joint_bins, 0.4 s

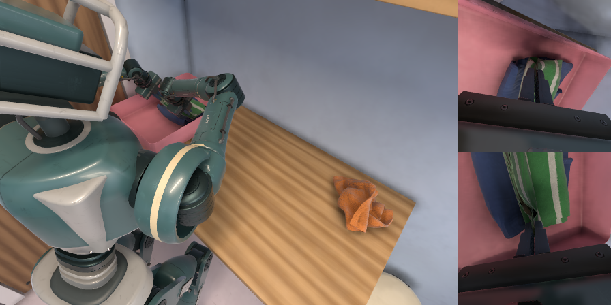R joints 96 -6 -116 69 -107 59 10, 581 79 829, 52 2 -85, 83 -26 50, 4. L joints 69 43 -72 82 -120 65 113, 631 253 829, 49 -7 -87, 83 -26 49, 4. Torso joints 316. Base. Camera -165 -384 1475, 65 23 -72, 36 -93 2

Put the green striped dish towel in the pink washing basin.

126 127 127 129 126 127 131 7 125 129 128 130 126 125 129 5 128 128 128 128
